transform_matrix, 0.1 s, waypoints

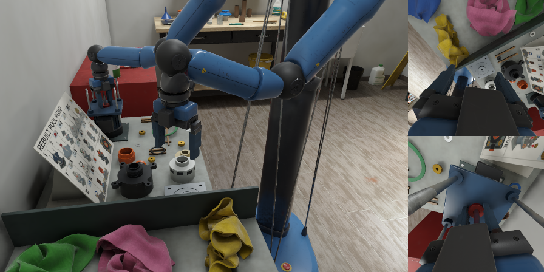R 199 -742 152, 0 0 -100, 94 -33 0, 35. L 538 -108 316, 0 0 -100, 0 -100 0, 94. Base. Camera 1057 275 724, -74 -44 -50, -51 86 1
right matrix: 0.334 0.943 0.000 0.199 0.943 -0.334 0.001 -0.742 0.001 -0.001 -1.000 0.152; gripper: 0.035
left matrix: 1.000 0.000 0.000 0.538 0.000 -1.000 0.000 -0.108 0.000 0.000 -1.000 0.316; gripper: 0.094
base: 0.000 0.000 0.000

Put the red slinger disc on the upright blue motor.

right matrix: 0.340 0.940 -0.002 0.199 0.940 -0.340 0.003 -0.743 0.002 -0.003 -1.000 0.152; gripper: 0.066
